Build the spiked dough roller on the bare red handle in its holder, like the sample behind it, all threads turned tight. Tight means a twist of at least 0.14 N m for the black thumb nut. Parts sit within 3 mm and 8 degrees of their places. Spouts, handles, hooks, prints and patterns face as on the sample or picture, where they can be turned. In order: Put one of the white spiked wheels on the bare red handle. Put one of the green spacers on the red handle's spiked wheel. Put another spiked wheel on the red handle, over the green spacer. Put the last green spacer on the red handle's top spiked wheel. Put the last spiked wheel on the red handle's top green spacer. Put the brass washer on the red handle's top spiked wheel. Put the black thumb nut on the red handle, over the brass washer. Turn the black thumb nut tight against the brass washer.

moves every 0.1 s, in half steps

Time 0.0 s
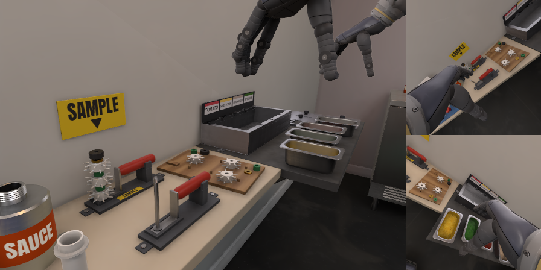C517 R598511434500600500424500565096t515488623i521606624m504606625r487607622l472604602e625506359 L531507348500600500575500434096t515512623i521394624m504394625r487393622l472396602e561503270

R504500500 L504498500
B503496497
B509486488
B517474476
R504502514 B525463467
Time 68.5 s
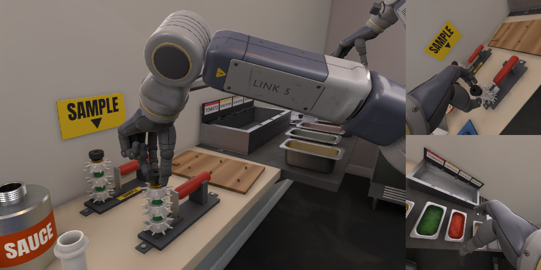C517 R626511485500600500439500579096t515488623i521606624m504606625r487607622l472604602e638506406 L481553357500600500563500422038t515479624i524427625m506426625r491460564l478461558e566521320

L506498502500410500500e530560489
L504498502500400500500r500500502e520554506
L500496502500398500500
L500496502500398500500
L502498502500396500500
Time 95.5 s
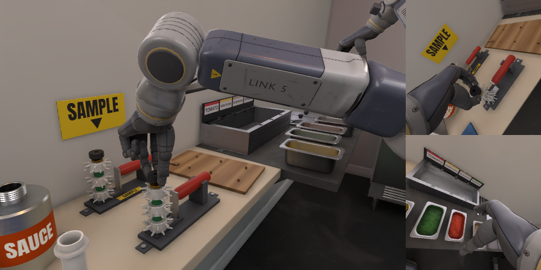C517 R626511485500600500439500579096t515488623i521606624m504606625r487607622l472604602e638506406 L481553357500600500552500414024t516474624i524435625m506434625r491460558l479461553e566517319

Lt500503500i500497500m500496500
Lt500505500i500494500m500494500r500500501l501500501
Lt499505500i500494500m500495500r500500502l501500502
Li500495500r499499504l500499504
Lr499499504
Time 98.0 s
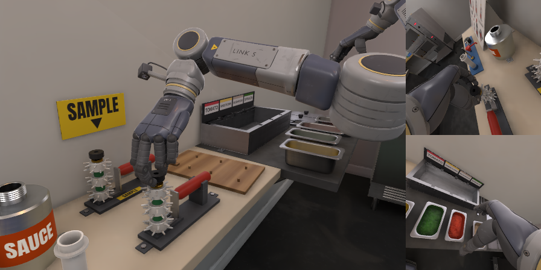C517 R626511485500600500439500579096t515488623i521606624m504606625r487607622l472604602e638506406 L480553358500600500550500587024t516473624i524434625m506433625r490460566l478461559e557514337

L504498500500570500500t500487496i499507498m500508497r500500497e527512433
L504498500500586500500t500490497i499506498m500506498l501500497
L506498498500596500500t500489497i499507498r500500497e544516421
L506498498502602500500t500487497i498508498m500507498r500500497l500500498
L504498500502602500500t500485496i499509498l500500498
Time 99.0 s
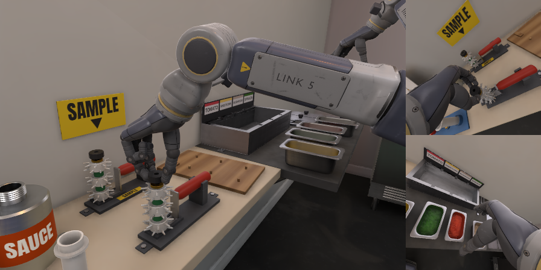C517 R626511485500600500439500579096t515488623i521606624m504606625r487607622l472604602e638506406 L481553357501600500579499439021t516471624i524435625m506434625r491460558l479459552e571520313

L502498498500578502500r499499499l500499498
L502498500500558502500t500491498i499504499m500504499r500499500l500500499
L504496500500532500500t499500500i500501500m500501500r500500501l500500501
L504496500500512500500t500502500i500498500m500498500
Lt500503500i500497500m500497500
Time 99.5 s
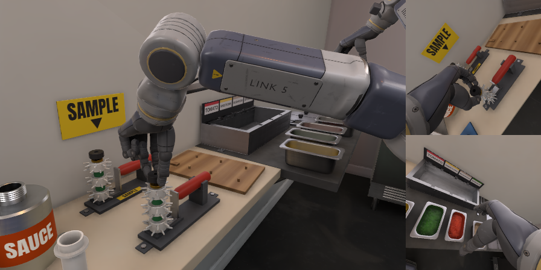C517 R626511485500600500439500579096t515488623i521606624m504606625r487607622l472604602e638506406 L481553357500600500553500415025t516474624i524433625m506433625r491460558l478459553e566517319

Lt500503500i500496500m500496500
Lt500505500i500495500m500494500r500500502l500500501
Li500496500l501501504
Ll500501503
L504498500500486500500t500502500i499498500r500500502l500500503e506500490
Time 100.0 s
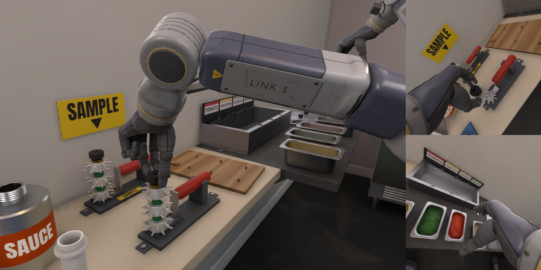C517 R626511485500600500439500579096t515488623i521606624m504606625r487607622l472604602e638506406 L481553358500600500554500416036t516478624i524428625m506427625r491460561l478460556e566517319

L504498498500462500500l500500502
L504498498500440500500r500500502
L504498500500424500500r500500502l500500502
L504498504500416500500e518512484
L504498504500410502500r500500502l500500501
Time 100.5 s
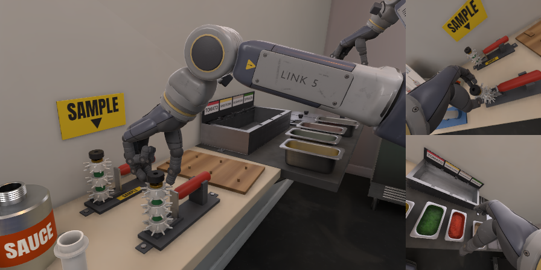C517 R626511485500600500439500579096t515488623i521606624m504606625r487607622l472604602e638506406 L481553358500600499594499465038t515479624i523427625m506427625r491460564l478460558e572520312

L502498502500408502500r500500502
L500498500500408500500r500500502l501501501
L500496500500408500500
L502496502500408500500
L502496500500406500500e453478567
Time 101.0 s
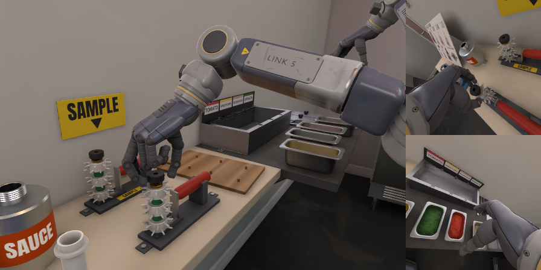C517 R626511485500600500439500579096t515488623i521606624m504606625r487607622l472604602e638506406 L481553358500600500588500548038t515479624i523427625m506427625r491460566l479461560e566519320

L502498500500406500500e454472575
L502498500500414500500t500493500i500507500m500507500
L502498500500430500500t500498500i500501500m500501500e466476573
L502496500500450500500t500492499i500504499m500503499r499499499l500500499
L504496500500470500500t499497500i500505500m500504500r499500500l500501500
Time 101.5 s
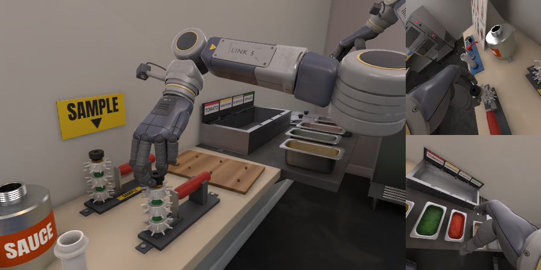C517 R626511485500600500439500579096t515488623i521606624m504606625r487607622l472604602e638506406 L480553358500600500541500591029t516474624i523430625m506430625r490460565l479461559e557513337

L504498500500492500500i500504500m500504500l500500501
L504498498500512500500t500499501i500500501m500504501r500500501l500500501
L504498500500534500500t501500500i500501500m500501500
L504498500500556500500t501493498i500504499m500503499r500500499l500500498
L504500500500574500500t500487496i499507498m500506497r500500497l501500497e530516431
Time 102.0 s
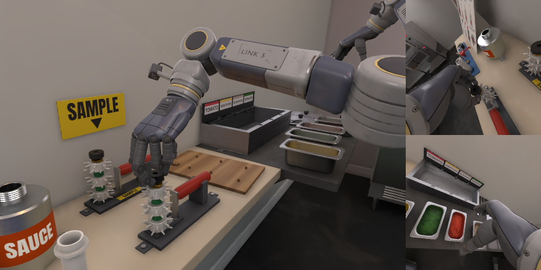C517 R626511485500600500439500579096t515488623i521606624m504606625r487607622l472604602e638506406 L481553358500600500565500576023t517472624i524433625m506434625r490460565l478461559e559514332

L504500498500588500500t499485495i499508497m500507497
L504498498500598500500t499484495i499509497m500507497r500500497l501499497e544514425
L504498500502600500500i499508498r500500497
L504498500502598500500t500484495i499509498m500508497l500500498
L504498500502594500500r500500497l500500498e527514469
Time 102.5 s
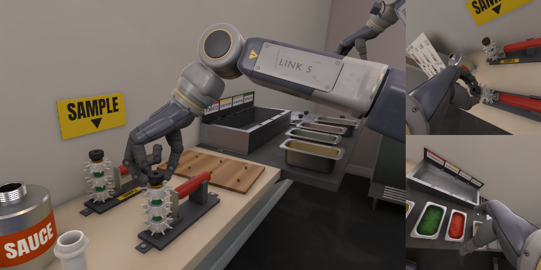C517 R626511485500600500439500579096t515488623i521606624m504606625r487607622l472604602e638506406 L481554358501600500600499496021t516470623i524434625m506434624r490460561l479460555e570519314

L504498500500592502500l500500498e516500480
L504498498500590502500
L504498498500588500500t500484495r500499497l500499498
L502498500500582500500
L502498500502572502500t500487496i499507498m500507498r500499499
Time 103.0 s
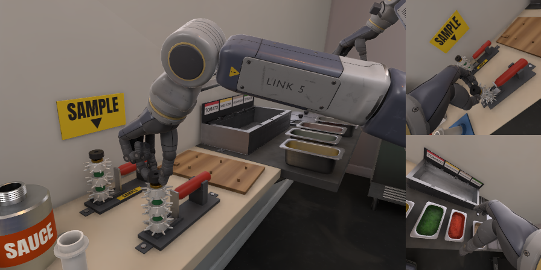C517 R626511485500600500439500579096t515488623i521606624m504606625r487607622l472604602e638506406 L481554357500600500567500426021t515470623i524435625m506434624r490459557l478459552e569519315

L504496500502548502500t500495499i500502500m500503500r500500501
L504496500500522500500t500501500i500499500m500499500l500501501e486484514
Lt500502500i500498500m500498500r500501501
L504498500498502500500t500503500i500497500m500497500
Lt500503500i500496500m500496500
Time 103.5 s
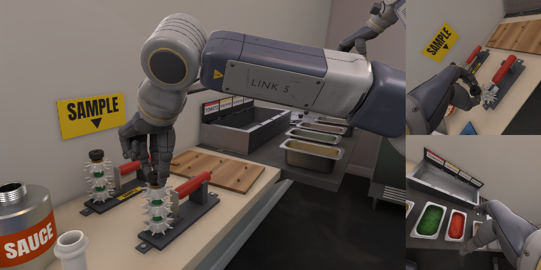C517 R626511485500600500439500579096t515488623i521606624m504606625r487607622l472604602e638506406 L481553357500600500554500416027t515474624i524432625m506431625r490460559l478460553e566516318

Lt500505500i500495500m500496500r500500503l501500502
Lm500497500r500500504
L504498500500496500500t500504500m500498500r500501503l501501505
L504498500500476500500r500500502
L504498498500452500500i500499500r500500502l500500504
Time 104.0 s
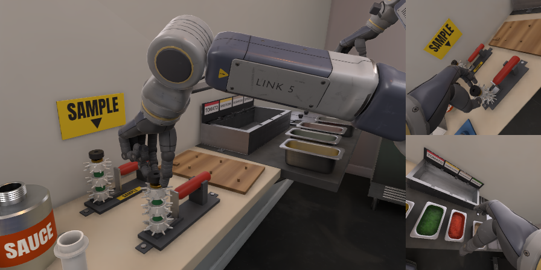C517 R626511485500600500439500579096t515488623i521606624m504606625r487607622l472604602e638506406 L481554357500600500564499423036t515479624i524427625m506427625r490461563l479461558e567517317

L504496498500432502500r500500502l500500502
L504496502500420502500r500500502
L504498504500414500500e510512494
L502498502500410500500r500499501
L500498502500408500500r500499501
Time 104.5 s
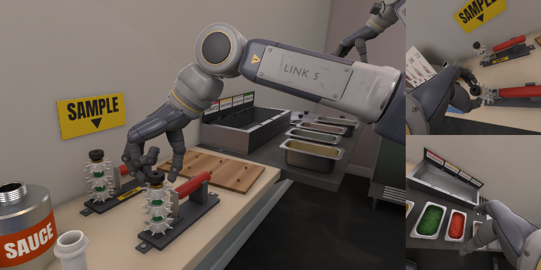C517 R626511485500600500439500579096t515488623i521606624m504606625r487607622l472604602e638505406 L481553358500600499599500489037t515479624i524427625m506427625r490460565l479461559e572520312

L500498502500408500500
L502496502500408500500e463482545
L502498500500408500500
L500498500500408500500
L502498500500408500500t500499500i500502500m500502500e456470577
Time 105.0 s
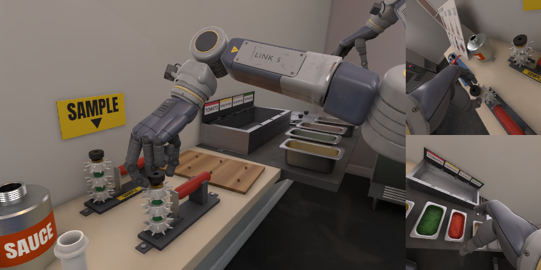C517 R626511485500600500439500579096t515488623i521606624m504606625r487607622l472604602e638506406 L481554358500600500573499568037t515479624i524427625m506427625r490460566l479461559e562517325

L502496500498420500500t500491500i500510500m500504500
L502496500498436500500m500504500
L504498500500458500500t500497500i500504500m500504500
L504498498500480500500t500503500m500504500
L504498498500502500500m500504500
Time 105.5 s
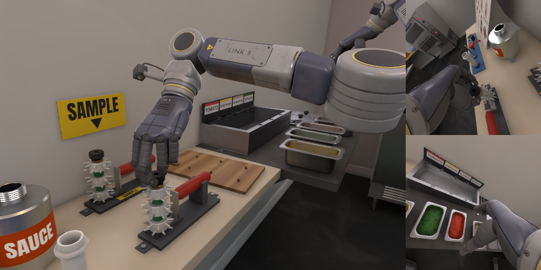C517 R626511485500600500439500579096t515488623i521606624m504606625r487607622l472604602e638506406 L480553358500600500539500592027t515475624i524434625m506433625r490460566l479461559e556512339

L504498500500520500500t501498500i499502500m500501500
L504498500500542500500t501490499i499506499m500503499r500500498l500500498e515504456
L504498500500562500500t501482496i498509498m500506497r500500497l501500497
L504498500502580500500t501482495i499510497m500507497
L504498500502594500500t501482495i498512497m500508497r500500497l501499497e544518421
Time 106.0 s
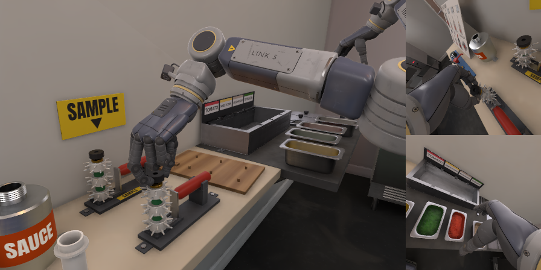C517 R626511485500600500439500579096t515488623i521606624m504606625r487607622l472604602e638506406 L481553358500600500581500559021t516471624i524434625m506435624r491460563l479461557e562515326

L506498498500600500500r500500497
L506498500500600500500l500500498
L504498500502596500500r500500497l500500498e535514457
L504500500502592500500e523500469
L504498500500590500500r499499497l500499498
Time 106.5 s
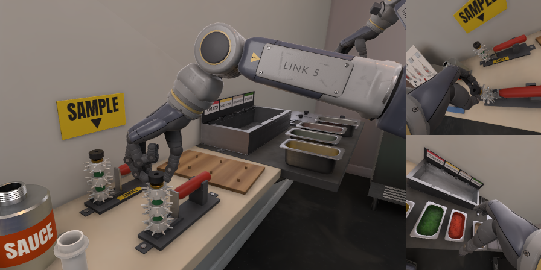C517 R626511485500600500439500579096t515488623i521606624m504606625r487607622l472604602e638506406 L481553357500600499596499473021t515471624i523434626m506435624r491460559l479460553e572518311

L504498500500588500500
L502500500502586500500
L502500500502580500500r500499499l500499499
L504498500500566502500t501488497i499508498m500504499e471482533
L504498500500540502500t500497500i500502500m500501500r501500500l501500500
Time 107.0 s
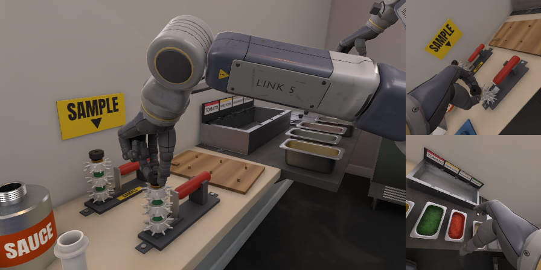C517 R626511485500600500439500579096t515488623i521606624m504606625r487607622l472604602e638506406 L481554357500600500560500420021t515471624i523435626m506435624r490459557l478459552e567517317

L504498500500516500500t500501500i500499500m500499500r500501501l500501501
Lt500502500i500497500m500498500
L504498500498502500500t500503500i500496500m500496500
Lt500505500i500494500m500494500
L502498500500500502500t500506500i500494500m500492500r500500503l501501503
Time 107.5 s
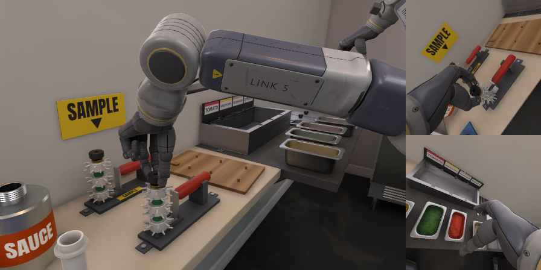C517 R626511485500600500439500579096t515488623i521606624m504606625r487607622l472604602e638506406 L481554357500600500553500415032t515477624i523429626m506430625r490460558l478460553e566516318

Lt500504500i500496500m500495501r500501504l501501504
Lm500498501l500501503
L504498498500492500500r500500502l500500502
L504498498500470500500r500500502l500500502
L504496500500446500500r500500502
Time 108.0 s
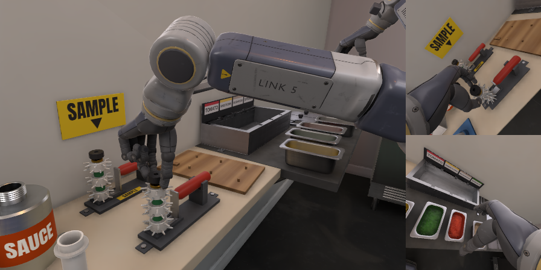C517 R626511485500600500439500579096t515488623i521606624m504606625r487607622l472604602e638506406 L481554357500600500566500425038t515480624i523426626m506427626r490460563l478461557e568517316

L504496502500426500500r500500502l501500502
L504498502500416500500r500500502e518516484
L504498502500412500500
L502498502500410500500r500499501l500500501
L500496502500408500500r500499501
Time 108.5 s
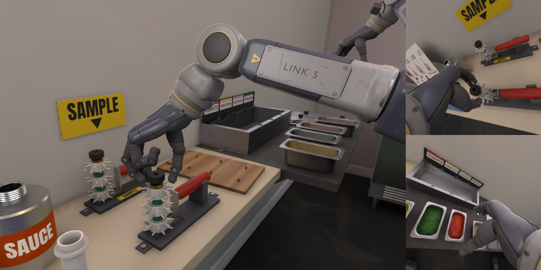C517 R626511485500600500439500579096t515488623i521606624m504606625r487607622l472604602e638506406 L481554357501600499599499485038t515480624i523426626m506427626r490460565l479461559e572520312

L500496502500408500500
L502496500500406500500e461482549
L502498500500406500500
L502498500498406500500e454476575
L502498500498408500500t500496500i500506500m500505500e454468583
